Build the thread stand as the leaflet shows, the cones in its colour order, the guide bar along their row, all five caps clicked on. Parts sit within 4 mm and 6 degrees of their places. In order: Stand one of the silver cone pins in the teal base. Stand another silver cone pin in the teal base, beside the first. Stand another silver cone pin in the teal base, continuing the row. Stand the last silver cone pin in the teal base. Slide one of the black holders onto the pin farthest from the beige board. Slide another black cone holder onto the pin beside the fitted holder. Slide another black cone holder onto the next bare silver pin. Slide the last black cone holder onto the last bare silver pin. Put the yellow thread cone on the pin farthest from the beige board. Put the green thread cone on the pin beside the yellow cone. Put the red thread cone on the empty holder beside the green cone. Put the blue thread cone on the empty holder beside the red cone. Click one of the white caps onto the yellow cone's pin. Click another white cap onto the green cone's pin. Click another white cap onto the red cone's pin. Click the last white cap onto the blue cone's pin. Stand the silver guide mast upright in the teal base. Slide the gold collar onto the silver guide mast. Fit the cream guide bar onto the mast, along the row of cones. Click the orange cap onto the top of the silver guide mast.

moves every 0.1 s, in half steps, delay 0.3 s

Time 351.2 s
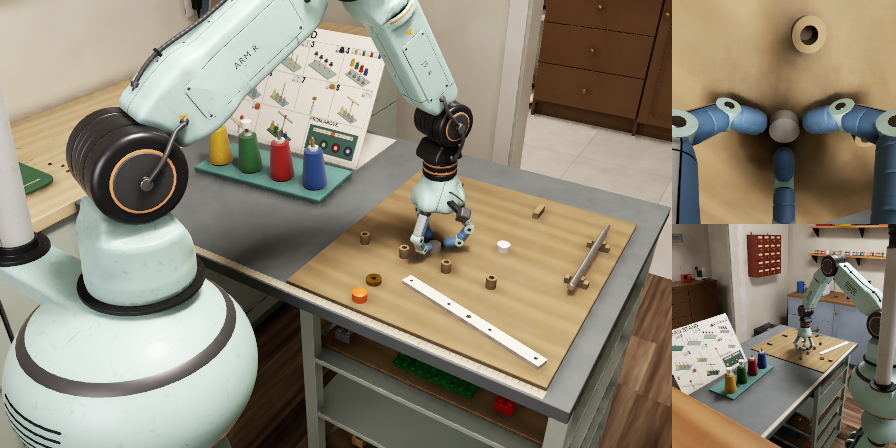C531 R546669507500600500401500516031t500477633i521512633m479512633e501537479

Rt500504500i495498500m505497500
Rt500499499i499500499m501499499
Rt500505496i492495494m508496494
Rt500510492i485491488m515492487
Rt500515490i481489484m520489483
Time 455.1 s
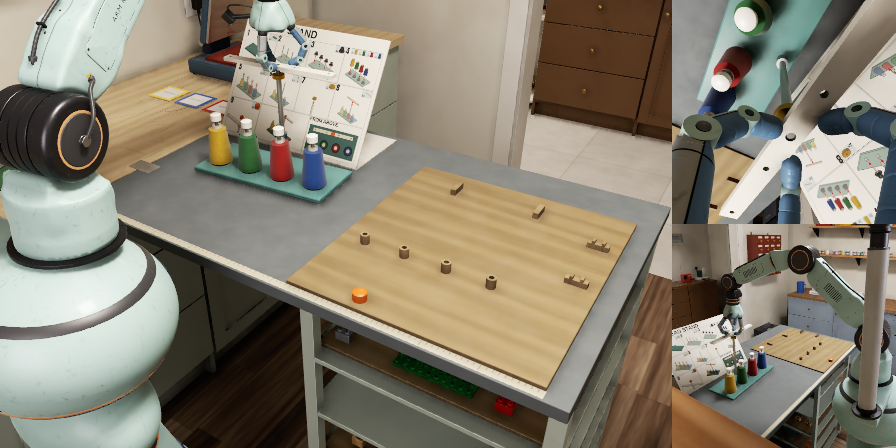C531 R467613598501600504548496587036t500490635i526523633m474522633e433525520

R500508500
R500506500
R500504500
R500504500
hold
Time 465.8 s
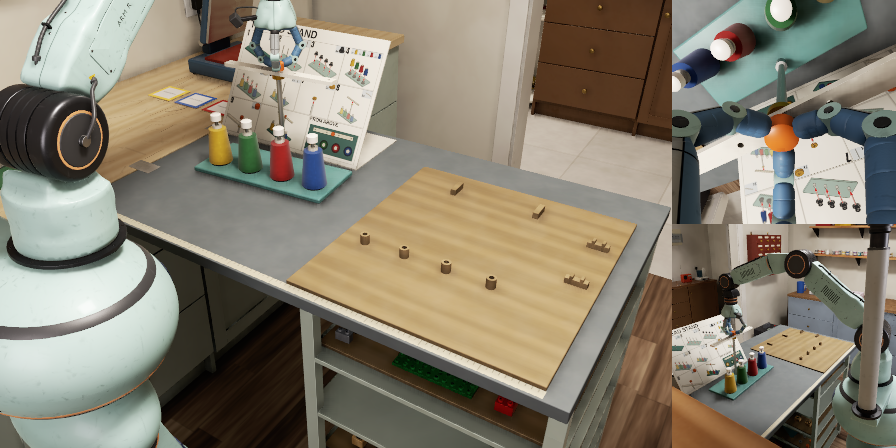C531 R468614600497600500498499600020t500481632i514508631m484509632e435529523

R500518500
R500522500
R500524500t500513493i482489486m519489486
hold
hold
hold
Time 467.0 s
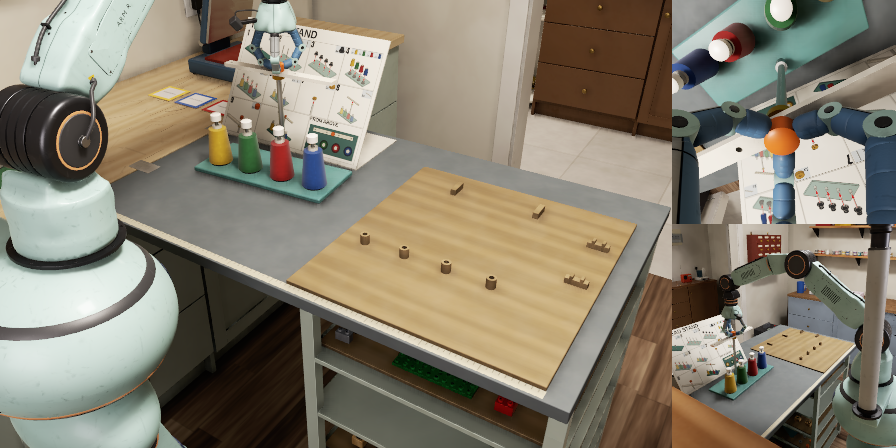C531 R468615600497600501498499600020t500481631i515508631m484509631e435529524

R491458479t500489501i512508500m490506500
R480446456t500494501i508506501m493504501
R471440433
R464444419
R462452417
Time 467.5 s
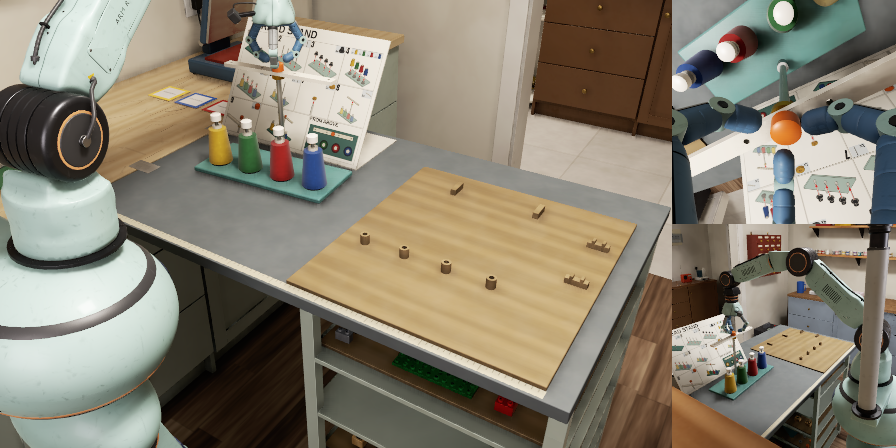C531 R467609598497600501498499600039t500471632i523513631m476514632e434525521

R471472433
R479488452
R488496474
hold
hold
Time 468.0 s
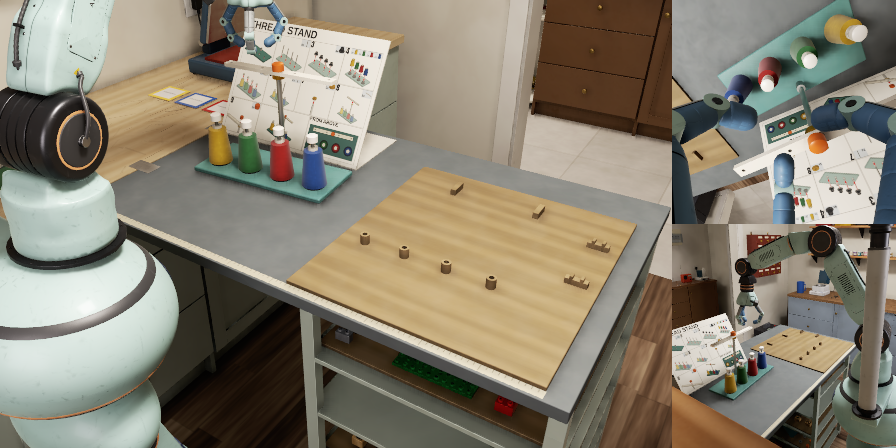C531 R458596578497600501498498600046t500469632i526516632m473515633e425508502

hold
hold
hold
hold
hold
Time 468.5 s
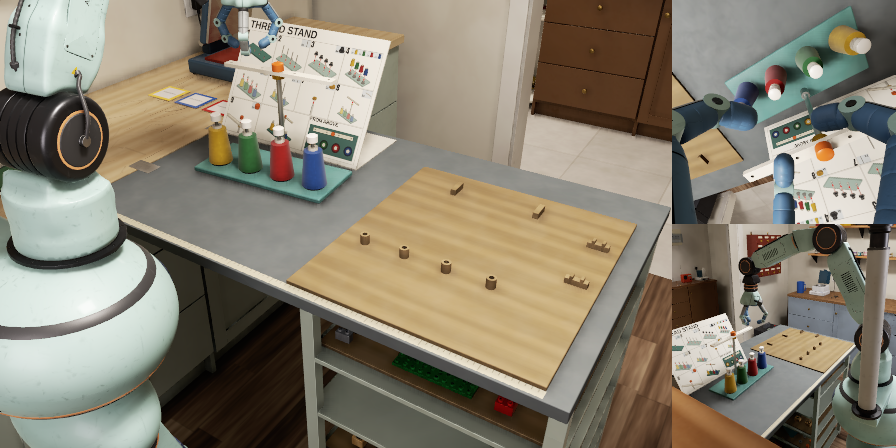C531 R457596575497600501498499600046t500469632i526516632m473515633e424506499

hold
hold
hold
hold
hold
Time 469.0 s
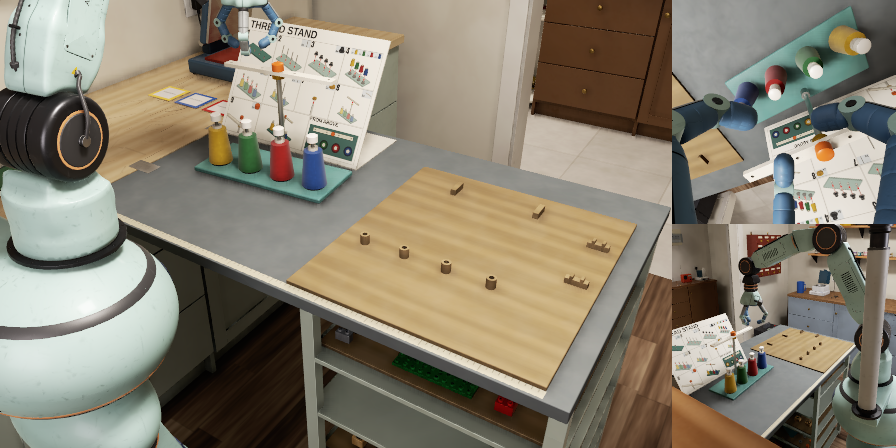C531 R457596575497600501498499600046t500469632i526516632m473515633e424506500

hold
hold
hold
hold
hold
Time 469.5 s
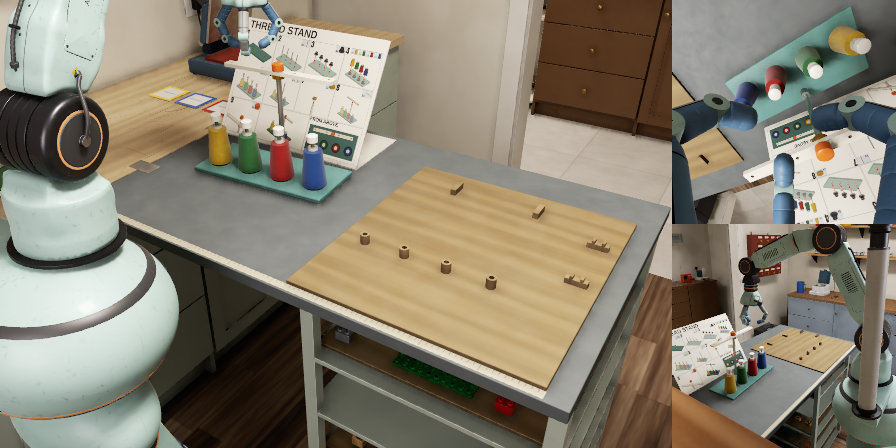C531 R457596575497600501498499600046t500469632i526516632m473515633e424506500

done
